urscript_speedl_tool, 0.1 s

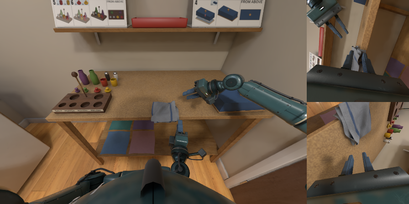R 183 341 442, -62 65 43, -72 -69 0, 27. L 130 422 308, 18 0 98, 0 100 0, 26. Base. Head 0 41. Camera 471, 0 66 75, 100 0 0

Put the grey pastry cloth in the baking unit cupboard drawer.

speedl(in_tool([0.013, -0.001, -0.004, 0.00, 0.00, 0.00]), a=5) # right
rq_move(186) # right
speedl(in_tool([-0.019, -0.010, -0.004, 0.00, 0.00, 0.00]), a=5) # left
rq_move(194) # left
set_base([0.000, 0.000, 0.00])
set_head([0.00, 0.00])
